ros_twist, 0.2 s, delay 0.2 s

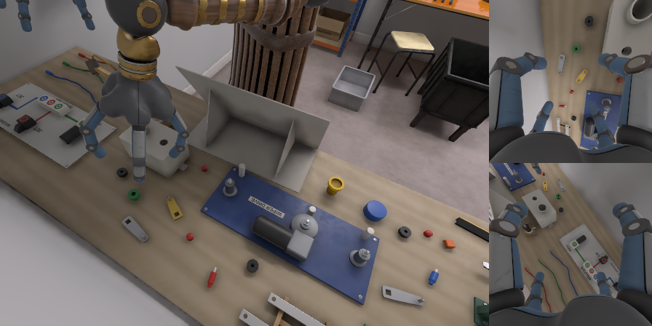R 567 10 337, 12 66 -74, 74 -56 -37, 195, tips 0 -110 179, 109 0 179, 0 109 179, -109 0 179. L 474 448 218, 29 7 -95, -17 -98 -12, 133, tips 0 81 179, 72 0 179, 0 -72 179, -72 0 179. Base. Camera 430 844 644, -29 -51 -81, -90 44 4

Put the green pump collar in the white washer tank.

right_twist: {linear: {x: 0.000, y: 0.000, z: 0.000}, angular: {x: 0.00, y: 0.00, z: 0.00}}
right_gripper: {position: 0.195}
right_thumb: {thumb_x: 0.000, thumb_y: 0.000, thumb_z: 0.000}
right_index: {index_x: 0.000, index_y: 0.000, index_z: 0.000}
right_middle: {middle_x: 0.000, middle_y: 0.000, middle_z: 0.000}
right_ring: {ring_x: 0.000, ring_y: 0.000, ring_z: 0.000}
left_twist: {linear: {x: 0.072, y: -0.043, z: -0.111}, angular: {x: -0.11, y: 0.42, z: -0.01}}
left_gripper: {position: 0.100}
left_thumb: {thumb_x: 0.000, thumb_y: -0.035, thumb_z: 0.000}
left_index: {index_x: -0.037, index_y: 0.000, index_z: 0.000}
left_middle: {middle_x: 0.000, middle_y: 0.036, middle_z: 0.000}
left_ring: {ring_x: 0.037, ring_y: 0.000, ring_z: 0.000}
cmd_vel: {linear: {x: 0.000, y: 0.000}, angular: {z: 0.00}}
